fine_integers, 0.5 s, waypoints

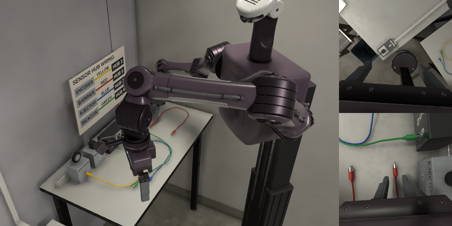R 243 -648 67, 24 24 -94, 69 -72 0, 30. L 527 226 500, 0 0 -100, 0 -100 0, 110. Base. Camera 652 844 1146, -26 -78 -57, -95 32 0
24334,-64795,6702,-27575,-11087,-4783,3045,52724,22649,50008,-31409,2,21,11000,0,0,0

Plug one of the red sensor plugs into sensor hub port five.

25412,-63536,2557,-27603,-11029,-4777,3045,52726,22646,50006,-31423,2,32,11000,1,0,1
